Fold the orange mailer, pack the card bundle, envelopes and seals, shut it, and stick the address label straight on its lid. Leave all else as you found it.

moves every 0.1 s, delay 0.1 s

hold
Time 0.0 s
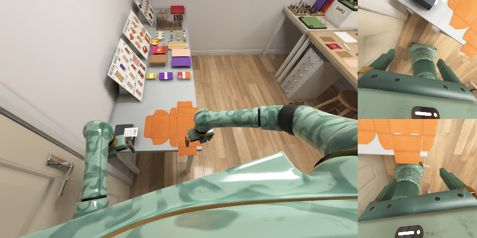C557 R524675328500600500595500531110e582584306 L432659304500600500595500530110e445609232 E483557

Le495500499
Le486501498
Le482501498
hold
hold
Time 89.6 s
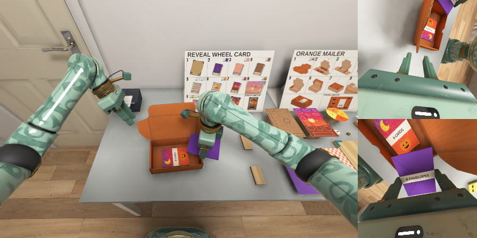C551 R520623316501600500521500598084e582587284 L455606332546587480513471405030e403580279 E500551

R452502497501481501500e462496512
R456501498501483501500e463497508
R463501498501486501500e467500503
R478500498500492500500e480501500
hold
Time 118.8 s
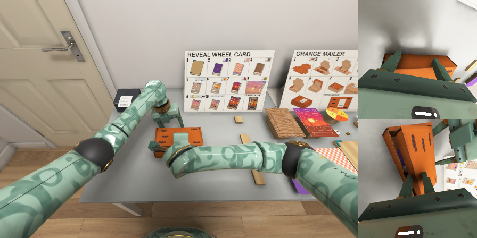C551 R500627319499579562498438579025e573586287 L492638347529595490596472502080e445585287 E500551

hold
hold
hold
R500499500e500503502 L500498500e498504501
Re500508503 Le496510502
R500499500e499513504 Le495515502
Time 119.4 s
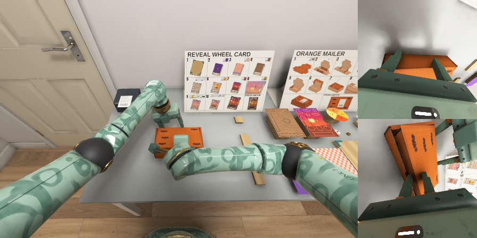C551 R500627319499579562498438579025e573586287 L492638347529595490596471502080e445585287 E500551

Re499516504 Le495518503
Re498519505 Le495520504
Re497522505 Le495522506
Re495524505 Le495522507
Re494525505 Le495521508
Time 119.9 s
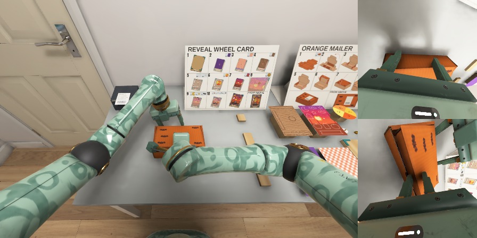C551 R501619315499579562498438579025e573587285 L492630343529595490596471502080e442586285 E500551

Re493524505 Le495519508
Re493521504 Le495516507
R500500500e494518502 L500500499e496512506
Re495514501 Le497509505
L500501499
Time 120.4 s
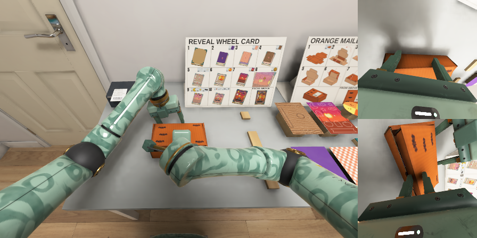C551 R501609310499579562498438579025e570589283 L492620339529595490596472502080e440586284 E500551

hold
hold
hold
R499503497496499500518 L495497506504500500497
R499507495492499500525e502496505 L489492512508501501487
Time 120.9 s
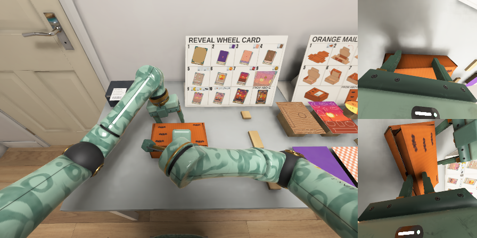C551 R501608310499579562498438579025e569589282 L492619338529595490596472502080e439586284 E500551

R499514494490499500500e504497504 L482484510512505503500
R500518495492499500500 L478477505514509504491
R500518496495499500500 L476474501515511505500
R500515497 L476474501515511506492
R500509498499500500500 L477477501514512506500
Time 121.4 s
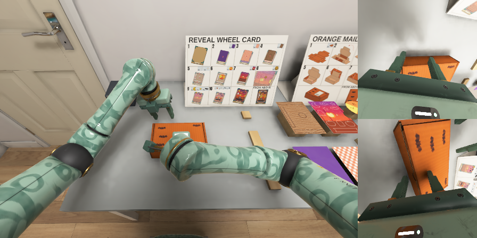C551 R500614308498586551496449586050e570589282 L483610342523597508597478486058e431586284 E500551

L477480501513512507500
R500503499 L477487502512512509500e486502495
L477494503511512511496
L479499503510512512500
L479500503510511512500
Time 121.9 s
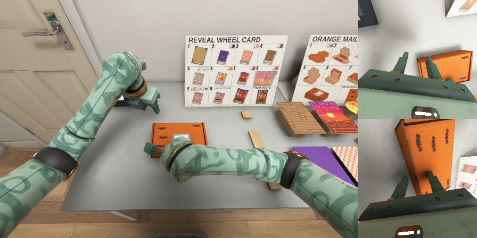C551 R500616308498586551496449586051e571590282 L471601343513596527593498463046e422586282 E500551

L480500503510511512500
L481500503511511512496
L482500503511511512500
L481500503510511512500
L481499503510512512500
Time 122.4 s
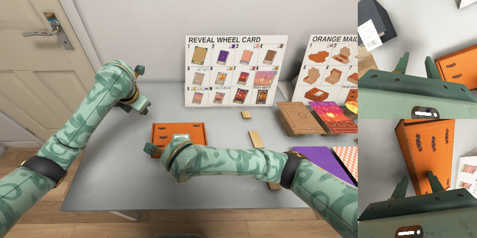C551 R500616308498586551496449586051e571590282 L460601344500590543581526447042e416588277 E500551

L482499503510512512497
L482499503511511512500
L482499503511511512500
L483499503510511512500
L482498504510511512496
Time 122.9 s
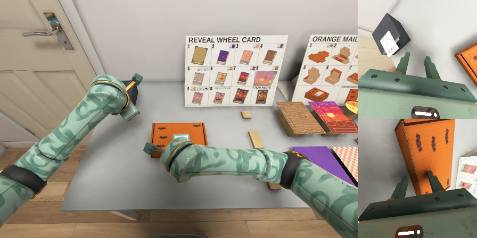C551 R500616308498586551496449586051e571590282 L451601345491580560560552439039e405588271 E500551

L483499503510511512500
L483499502511512512500
L482498503511512512500
L482498503510512512495
L483498502510511512500
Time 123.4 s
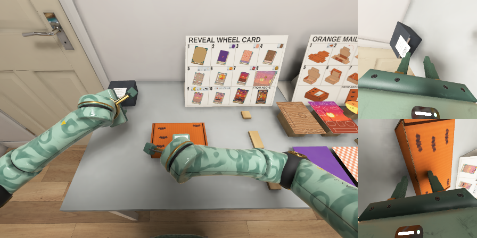C551 R500616308498586551496449586051e571590282 L442600347489565575533574441035e392584263 E500551

L483498502510511511500
L483498502510511511500
L484498502509510510500
L490500501506506506500
hold
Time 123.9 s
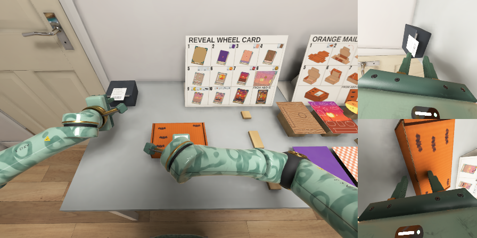C551 R500616308498586551496449586051e571590282 L433600348493549587505587451030e381577255 E500551

hold
L501499500500500500500
L500500500
R500504499498500500500
Re503495497 L500501500e501496498
Re504489494 Le503492497
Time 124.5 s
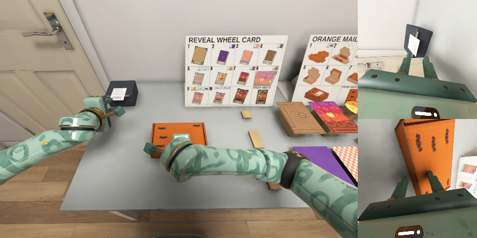C551 R500616308498586551497449586051e571590282 L432600348494547588503588453030e379576254 E500551

R500505499e505485493 Le504489495
Re505483492 Le505489494
Re505481492 Le505487494
Re504480492 L500501500e506486494
R501504498e503480492 Le506486494
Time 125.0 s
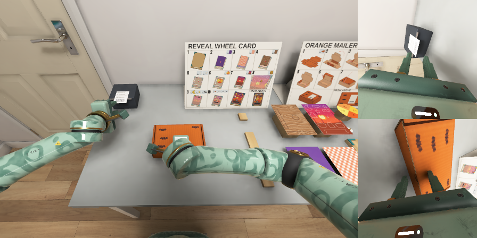C551 R500625312498586551496449586051e573591283 L432609353494547588503588453030e382580256 E500551

Re502480492 Le506486495
Re501482493 Le505487496
Re501485494 L500499499e504489496
R501503498e500489496 Le503492497
Re500493497 L500499500
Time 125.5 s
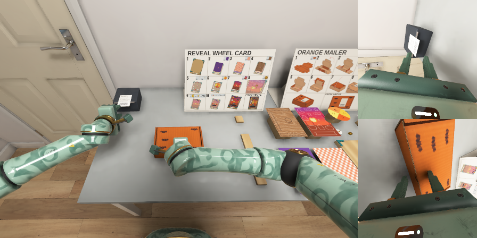C551 R500634316498586551496449586052e574590284 L432618357494547588503588453030e384582258 E500551

hold
hold
hold
R502491499496501500500 L500501503505500500500
R505479501493501500485 L499504506510501500500
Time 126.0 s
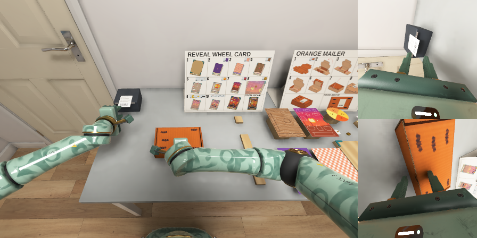C551 R500636316498586551496449586051e574590284 L432619357494547588503588454030e385582257 E500551

R515470511489500500500 L499508508513501501500
R526469520486500500484 L498508509516501501500
R534470525483500499500 L499509510517501500500
R538473527482500499490 L499510510517501500500
R541480527484500499500 L499508515514500501500
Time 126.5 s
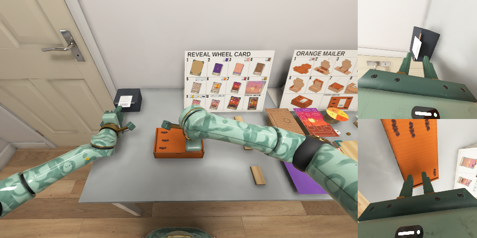C551 R511622324499595530496470595014e580581289 L431624362495522597501597478030e390589254 E500551

R544488527486500500494 L499506520510500501500
R546496526487500500500 L499503523506500500500
R546500525488500500495 L499502521503500500470
R541501522490500500500 L499500514502500500500
R533501517492500499500
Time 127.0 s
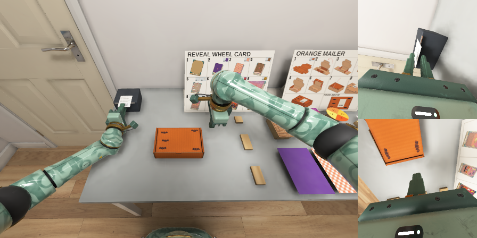C551 R534618338499600505496495600000e591571291 L430626372495509599500600491002e399594259 E500551

R519500509496500499500
R507500504
hold
L500500501
hold
hold
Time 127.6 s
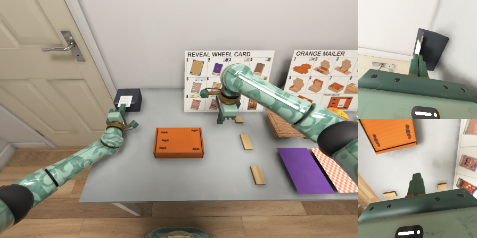C551 R541618342500600500496500600000e593569292 L430626373495508600500600492000e400594260 E500551

hold
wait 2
L500490500498500500500
L501480497496500500500e485489500
L505470491493500499500e479484499
L512469482490500499500
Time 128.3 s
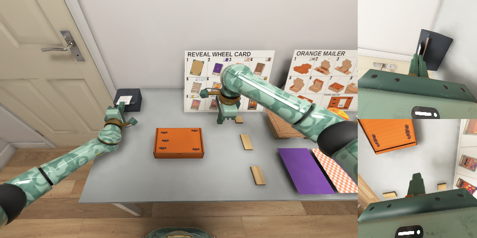C551 R541618342500600500496500600000e593569291 L431621372495512599500599488000e397592259 E500551

L525478475492501500500
R500500500 L538491470
L544499468498501500500
L545500467
L544500467e521519492
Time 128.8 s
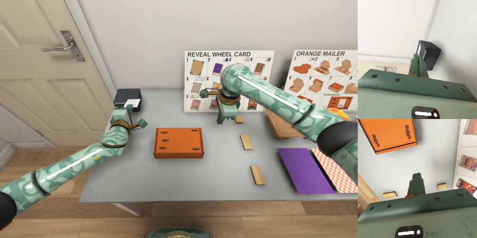C551 R541618342500600500496500600000e592569291 L447614358496522597501598478000e395593256 E500551

L545501467500500500500e524519492
L545501467500501500500e526519491
L545501467e529520489
L544501467499501500500e531519489
L544501468e533517488
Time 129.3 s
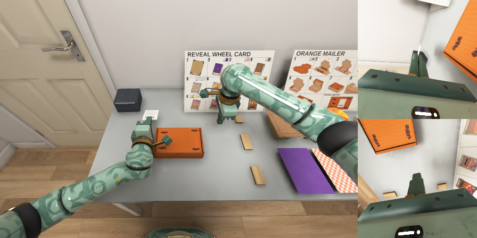C551 R541618342500600500496500600000e592569291 L470615341497523597501597477000e408603251 E500551

L544501468e535515487
L545502467e536514487
L544505469
L542510473501501500500
L535516480502501500500
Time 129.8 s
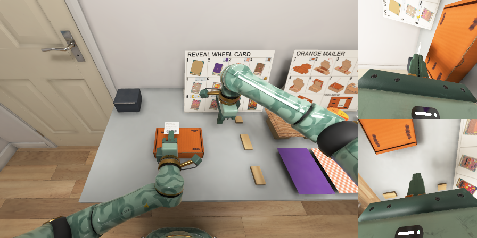C551 R541618342500600500496500600000e592569291 L494616326498523597500597477000e426610245 E500551

L526517488
L514512495501500500500
L505505498
hold
hold
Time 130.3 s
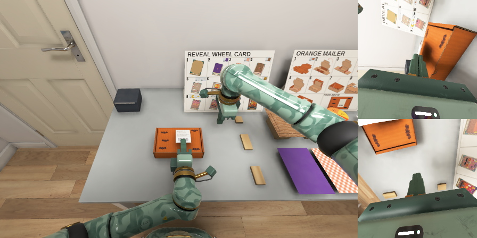C551 R541618342500600500496500600000e592569291 L503622321498521598500598479000e436612242 E500551

hold
hold
hold
L499500500
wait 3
R486501497500501500500 L500505501500501500500
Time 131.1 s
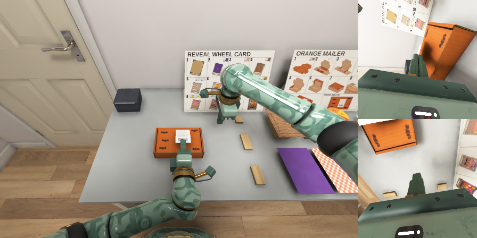C551 R541618342500600500496500600000e592569291 L503622321498521598500598479000e436612242 E500551

R470502494 L500511502
R457502492 L500513501
R451503491500501500500e466506510 L500510500
R449504491 L500506499
R449506490500501500500
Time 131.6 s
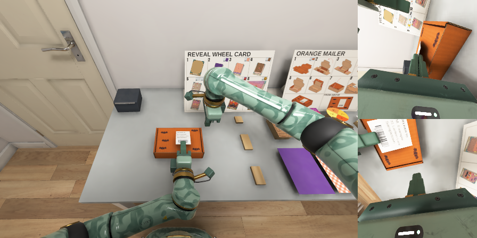C551 R525619339500600500497500600000e582571295 L503627322499521598500598479000e436612242 E500551

R455512492
R464520494
R475523496
R483521497
R492518498
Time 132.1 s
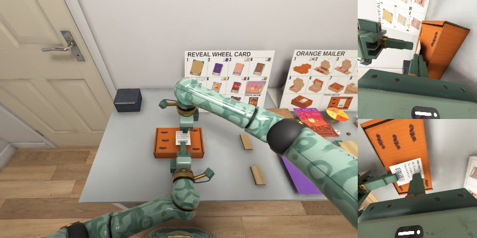C551 R504627335501600500498500600000e565575296 L503628322499521598500598479000e436612242 E500551

R498515499
R500509500
hold
hold
R501508499 L500499499501500500512
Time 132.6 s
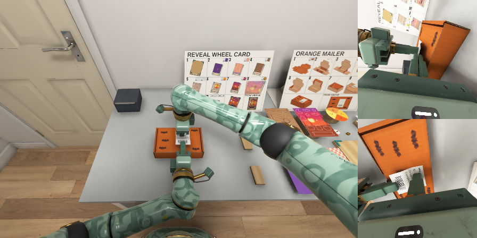C551 R502632335500600500498500600000e562577295 L503628323499521598500598479000e436612243 E500551

hold
hold
hold
L500500500
L500498494
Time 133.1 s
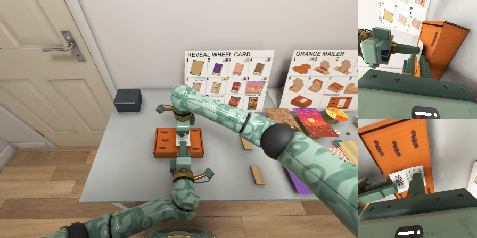C551 R502632335500600501498499600000e562577295 L503628322499520598500598480012e436612243 E500551

L500496486499500500500
L500496480e496502490
L500496479498500500500
L500498486
hold
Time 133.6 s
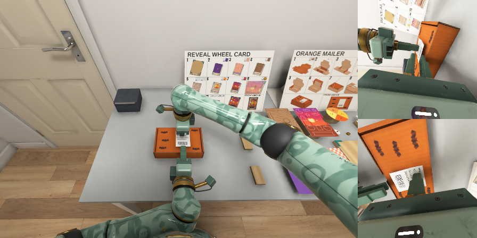C551 R502632335500600501498499600000e562577295 L503626314499522598500598478012e434613239 E500551

hold
hold
hold
hold
hold
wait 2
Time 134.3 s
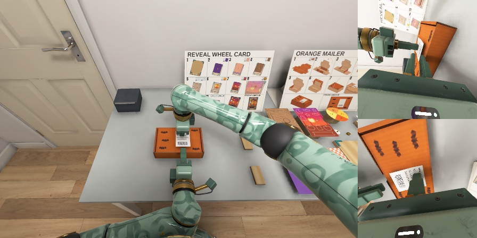C551 R502632335500600501498499600000e562577295 L503626313499523597500597477012e435613238 E500551

R500501498 L492493502497500500500
R500495495 L483486504493500500504
R500494487 L471481507490499500500
R501497481 L463480508490499500509
R501506485 L458483511491500500500e470494503
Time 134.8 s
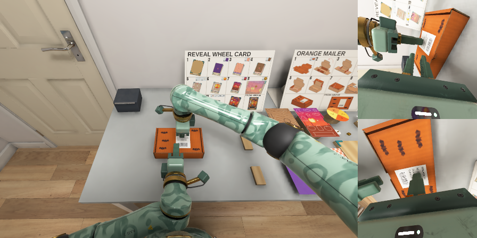C551 R502630331500600500498500600000e564577295 L494620315499533594500594467025e430613236 E500551

R500512494 L456487514492500500509e466491506
R499510499 L454489516493499500500
R500506499 L454489516493499500509
R500500497 L454490516493500500500
R500494494 L456490515494500500507
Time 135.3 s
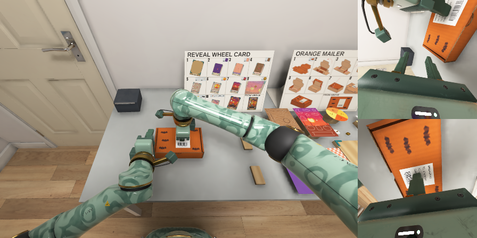C551 R502632329500600501498499600000e565578294 L471614322499546589501589454043e413608238 E500551

R500493485 L461490513495499500500e469484507
R500497479 L469492509495499500500
R500506484 L481496505
R500512493 L493498502
R500510499
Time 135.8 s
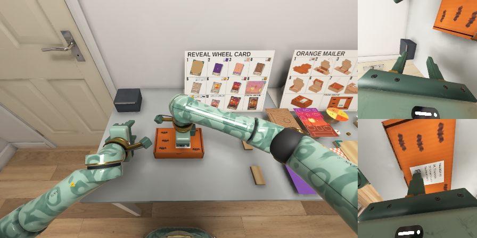C551 R502632322500600500498500600000e568579293 L455610326499553585501585447050e399601240 E500551

R501504499
R501494499 L500501501
R505483500499500500513e505494504
R519475504
R534475506500500500514
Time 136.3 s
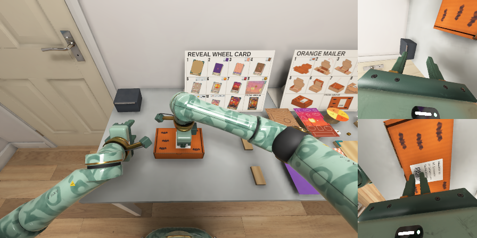C551 R504628322500600500498500600013e569578293 L455610326499553585501585447050e399601240 E500551

R543476509
R546478509499500500513
R547478509
R547478508500500499510
R541481507e529488491
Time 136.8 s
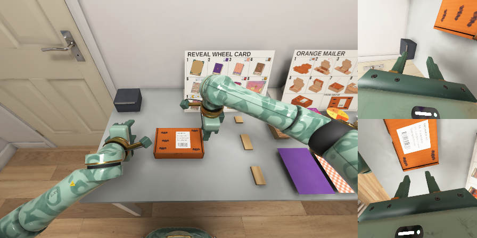C551 R526616327499600500498500600050e588570293 L455610327499553585501585447050e399601240 E500551

R534484507
R520491504499500500500
hold
hold
hold
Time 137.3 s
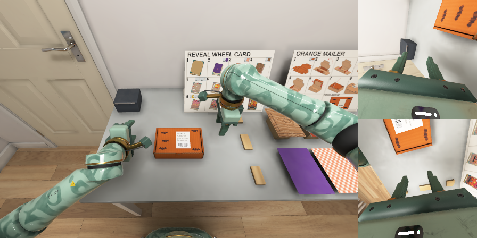C551 R538611330500600500498500600050e598566290 L455610327498553585501585447050e399601240 E500551

hold
hold
L500499499
hold
L500500499
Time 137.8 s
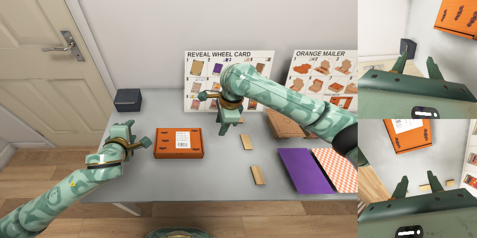C551 R538611330500600500498500600050e598566290 L455610326499553585501585447050e399601240 E500551

hold
hold
hold
hold
hold
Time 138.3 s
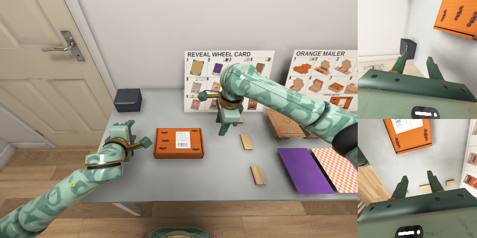C551 R538611330500600500498500600050e597566290 L455610326499553585501585447050e399601240 E500551

done
